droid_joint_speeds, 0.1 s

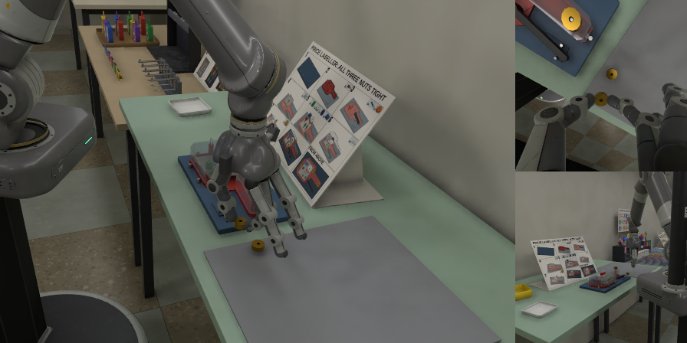R joints -17 22 -33 112 1 58 -13, 541 -95 950, 1 0 -100, 89 -46 1, 20, tips 0 -22 175, 30 109 169, 0 20 177, -30 106 171. Torso joints 718. Base. Camera 608 -770 1450, -6 86 -51, 99 12 9

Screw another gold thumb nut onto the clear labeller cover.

[-0.01, -0.23, 0.20, 0.06, -0.29, 0.05, -0.70, 0.97, 0.000, 0.000, 0.000, 0.000, -0.024, 0.016, 0.000, 0.000, 0.000, 0.000, -0.023, 0.010, 0.000, 0.000, 0.000, 0.00]
